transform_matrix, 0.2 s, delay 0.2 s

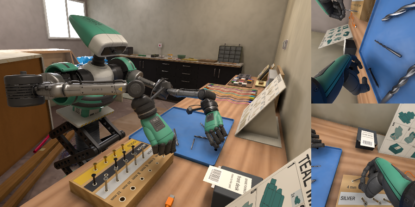R 631 -252 88, -13 34 -93, 92 -31 -25, 0, tips 18 37 106, 19 51 108, 7 44 68, -10 42 60, -22 41 55. L 771 -19 30, 59 2 -81, -2 100 1, 16, tips 17 -25 106, 17 -69 107, 6 -43 74, -10 -40 66, -22 -39 60. Base. Camera 862 -737 426, -46 83 -32, 87 49 4
right matrix: 0.372 0.918 -0.134 0.631 0.888 -0.310 0.340 -0.252 0.271 -0.246 -0.931 0.088; gripper: 0.000; thumb: 0.018 0.037 0.106; index: 0.019 0.051 0.108; middle: 0.007 0.044 0.068; ring: -0.010 0.042 0.060; little: -0.022 0.041 0.055
left matrix: -0.810 -0.017 0.586 0.771 -0.009 1.000 0.017 -0.019 -0.586 0.009 -0.810 0.030; gripper: 0.016; thumb: 0.017 -0.025 0.106; index: 0.017 -0.069 0.107; middle: 0.006 -0.043 0.074; ring: -0.010 -0.040 0.066; little: -0.022 -0.039 0.060
base: 0.000 0.000 0.000

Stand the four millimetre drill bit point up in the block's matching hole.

right matrix: 0.372 0.918 -0.134 0.631 0.888 -0.310 0.340 -0.252 0.271 -0.246 -0.931 0.081; thumb: 0.018 0.040 0.105; index: 0.020 0.047 0.105; middle: 0.007 0.044 0.067; ring: -0.010 0.041 0.060; little: -0.021 0.040 0.055
left thumb: 0.016 -0.024 0.106; middle: 0.006 -0.044 0.073; little: -0.021 -0.039 0.060
